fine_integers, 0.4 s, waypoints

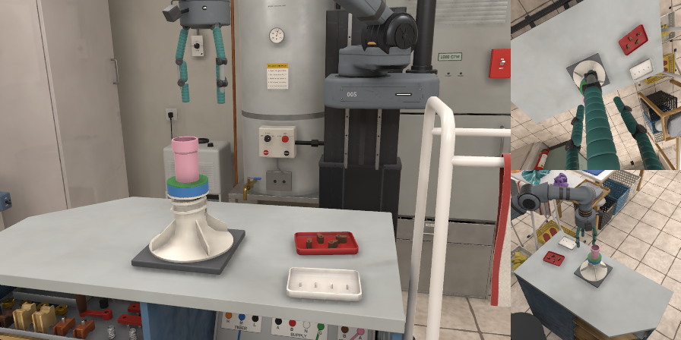R 497 -304 330, 1 0 -100, -32 95 0, 80. Camera 1385 13 436, -93 -23 -28, -24 97 -2
49697,-30369,32998,-5132,30935,-52,8008

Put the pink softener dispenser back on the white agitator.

44470,-26818,34453,-5147,30972,61,8012
